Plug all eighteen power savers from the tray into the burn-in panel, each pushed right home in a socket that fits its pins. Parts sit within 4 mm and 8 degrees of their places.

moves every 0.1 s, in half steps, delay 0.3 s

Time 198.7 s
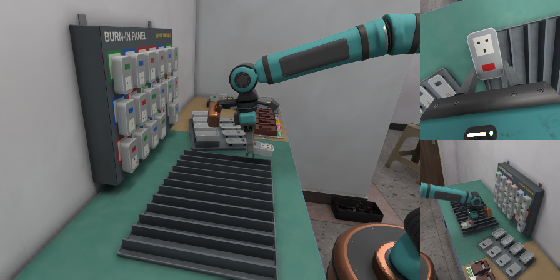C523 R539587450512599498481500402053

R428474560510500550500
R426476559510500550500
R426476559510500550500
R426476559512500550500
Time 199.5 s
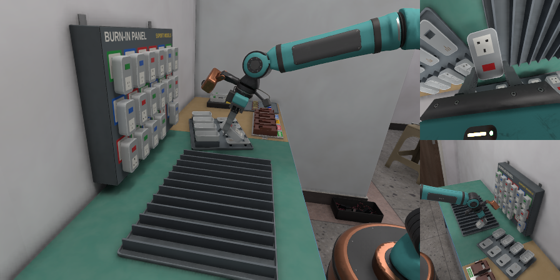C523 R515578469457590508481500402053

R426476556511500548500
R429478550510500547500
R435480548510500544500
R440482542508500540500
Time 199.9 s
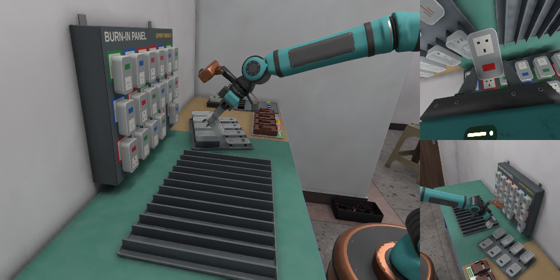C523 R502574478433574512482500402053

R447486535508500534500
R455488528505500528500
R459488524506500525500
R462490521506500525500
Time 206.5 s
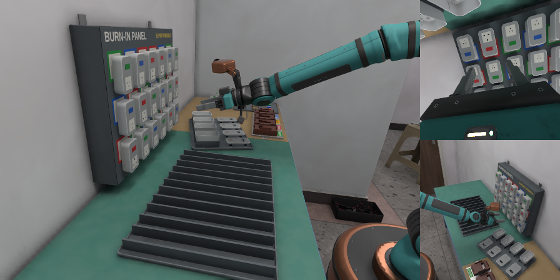C523 R494566488406530518481499402068

done
